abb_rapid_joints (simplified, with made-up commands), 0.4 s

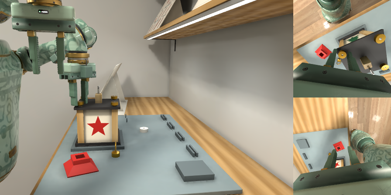R joints 138 64 -88 117 -119 150 82, 363 -301 291, 0 0 -100, -99 -11 0, 35. L joints 121 4 -91 98 -103 106 21, 389 -54 172, 0 0 -100, 63 78 -1, 33. Torso joints 273. Base. Camera 487 -805 322, 16 97 -18, 99 -16 2
T_ROB_R: MoveAbsJ [138.1,64.4,-88.1,116.9,-119.1,149.9,81.6], v10, fine, tool0;
T_ROB_R: g_MoveTo 35.1;
T_ROB_L: MoveAbsJ [121.0,4.4,-91.1,98.0,-102.8,105.9,20.5], v10, fine, tool0;
T_ROB_L: g_MoveTo 33.2;
Set_torso [272.6];
Set_base [0.0,0.0,0.0];

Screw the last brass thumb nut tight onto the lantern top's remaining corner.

T_ROB_R: MoveAbsJ [137.9,64.5,-88.1,116.9,-119.1,149.8,81.7], v10, fine, tool0;
T_ROB_L: MoveAbsJ [117.8,4.4,-88.0,98.1,-107.9,110.1,71.0], v40, fine, tool0;
